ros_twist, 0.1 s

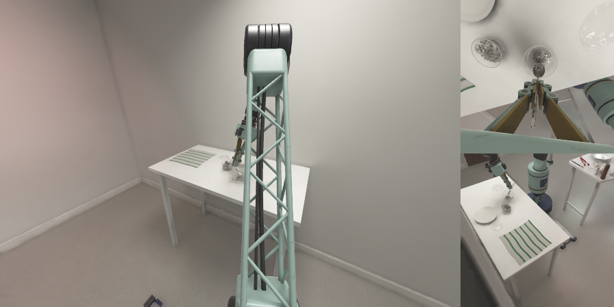R 415 -637 1046, 18 30 -94, -86 51 0, 6. Base. Camera 25 129 1474, 45 -80 -39, -87 -49 0

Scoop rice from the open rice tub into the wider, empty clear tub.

twist: {linear: {x: -0.028, y: -0.055, z: 0.004}, angular: {x: 0.61, y: -0.36, z: 0.00}}
gripper: {position: 0.000}
cmd_vel: {linear: {x: 0.000, y: 0.000}, angular: {z: 0.00}}
